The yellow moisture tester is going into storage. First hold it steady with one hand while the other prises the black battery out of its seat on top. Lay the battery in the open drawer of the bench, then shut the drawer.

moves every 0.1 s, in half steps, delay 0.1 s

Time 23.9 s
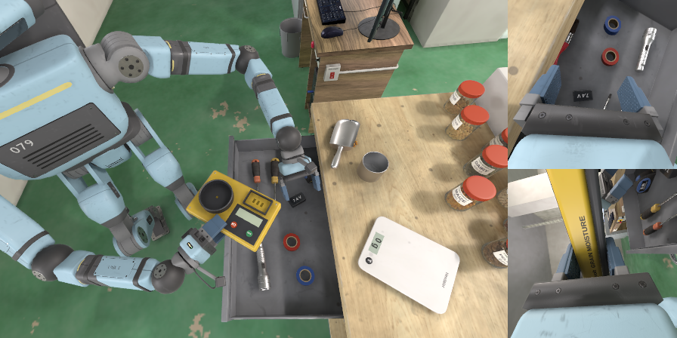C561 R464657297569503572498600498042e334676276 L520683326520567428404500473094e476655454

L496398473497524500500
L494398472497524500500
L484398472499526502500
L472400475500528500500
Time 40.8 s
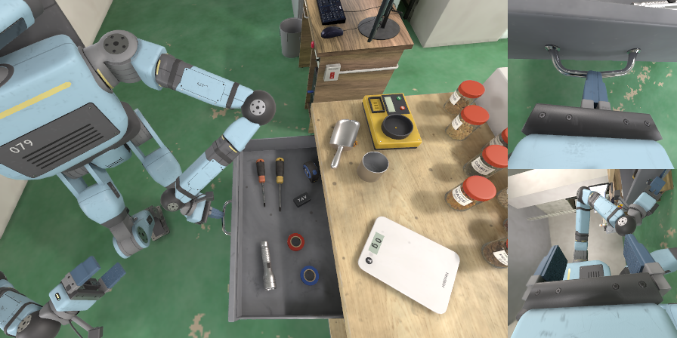C561 R395651270569500572500600500094e273687260 L451712319572569491488500401000e490636377

L604500501501492493500e518474545
L607502501499492492500e516476544
L607502501499492492500e513480538
L607502501501490493500e509484530
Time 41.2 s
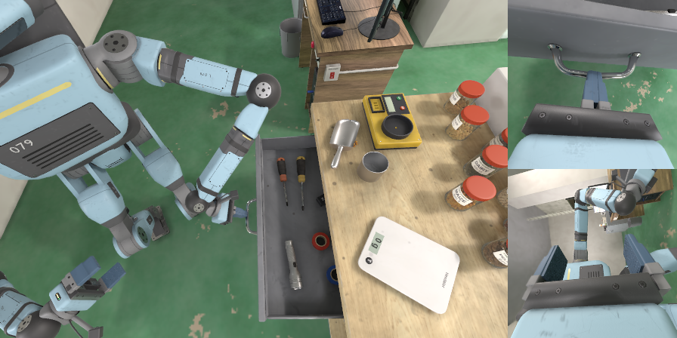C561 R395651270569500572500600500094e273687260 L473712320576565496494500400000e494630387

L605500500500490490500e507486526
L605500500500492490500e505490522
L605500500499492492500e505488517
L605500500499492492500
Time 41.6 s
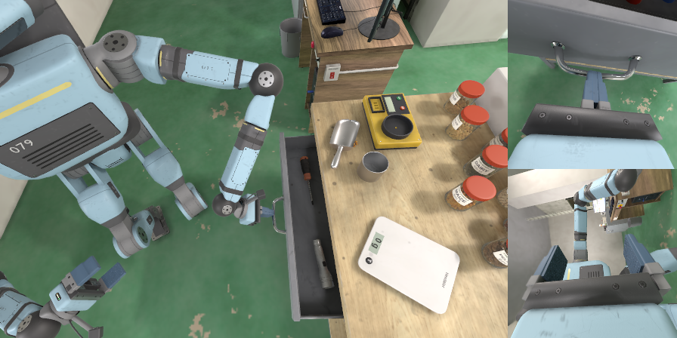C561 R395651270569500572500600500094e273687260 L497712320580559501501501400000e495627393

L604500501499490492500
L601500502501492493500
L596500502501492493500
L584500501501494493500e499498494
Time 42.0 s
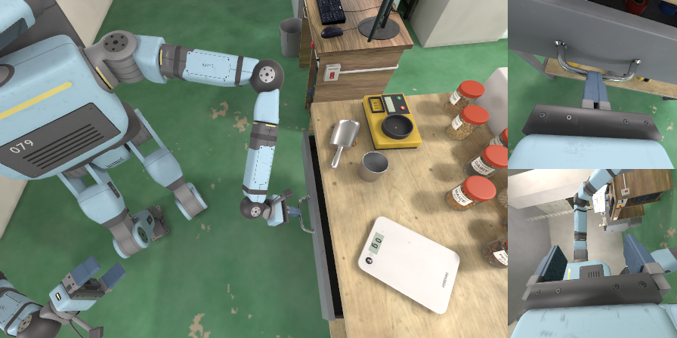C561 R395651270569500572500600500094e273688260 L520712320584554507508500400000e496626396

L567500500499496494500e499496492
L550500499
L536500500500498497500
L526500500
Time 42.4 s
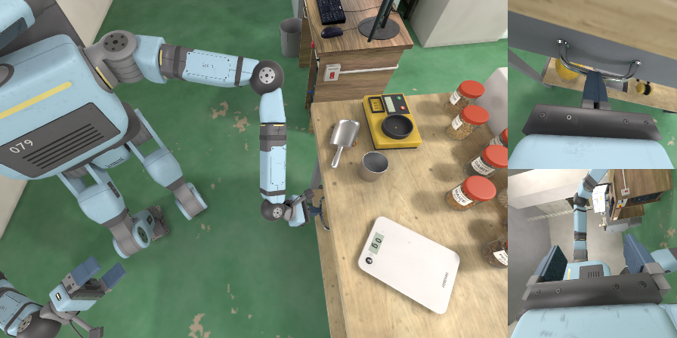C561 R395651270569500572500600500094e273687260 L536712320585551510511500401000e496626394

L521500499500500500500
L516500500
hold
L503500500
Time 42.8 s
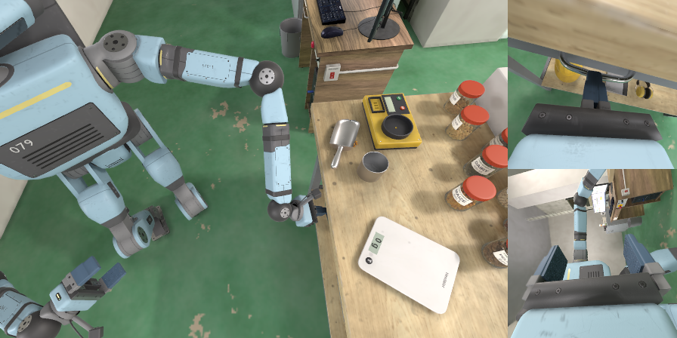C561 R395651270569500572500600500094e273687260 L541712320586551510512500401000e496627394

hold
hold
L487500500
L467496499500500500540
L447488499500500500540
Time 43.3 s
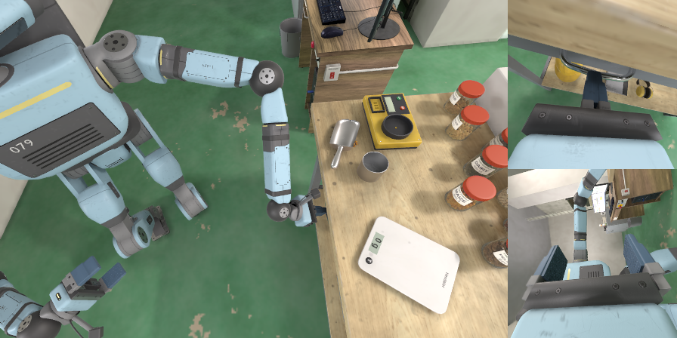C561 R396651270569500572500600500094e273687260 L539712320586551510512500401000e496627394

L434480499500500500540
L432476499500500500540e503484503
L438474501500500500540
L452478500500498500539
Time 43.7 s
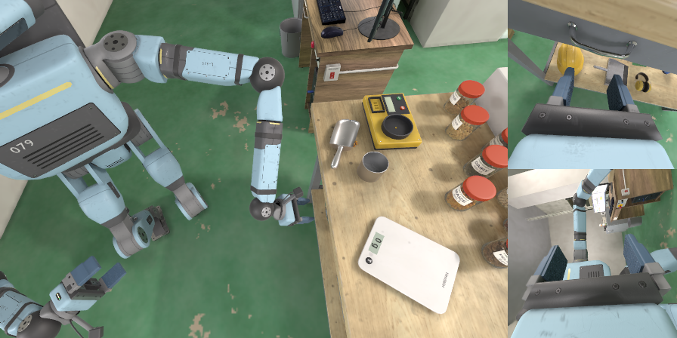C561 R396651270569500572500600500094e273688260 L525707320586551510512500401066e496625395

L467486499
L484492500
hold
hold
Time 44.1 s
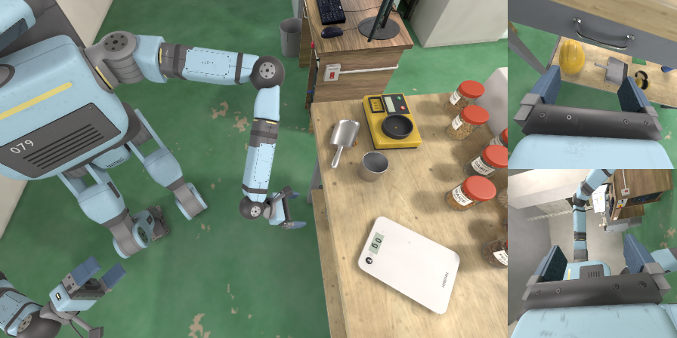C561 R395651270569500572500600500094e273688260 L519704320586551511512500401094e496624396

hold
hold
hold
hold
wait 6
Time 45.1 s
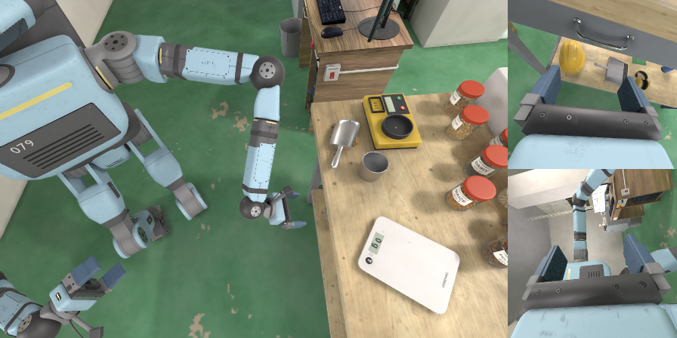C561 R395651270569500572500600500094e273688260 L519704320586551511513500401094e496623396

hold
hold
hold
hold
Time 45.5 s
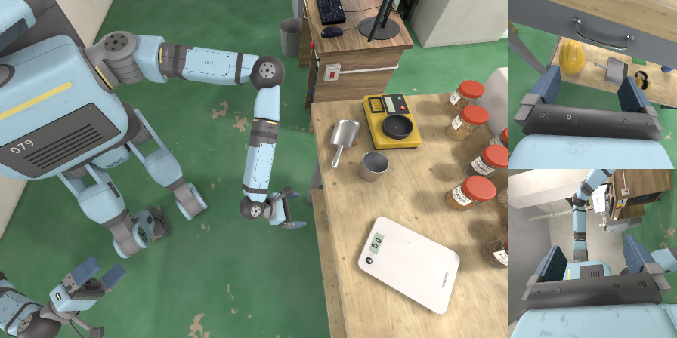C561 R395651270569500572500600500094e273688260 L519704320586551511513500401094e496623396

done
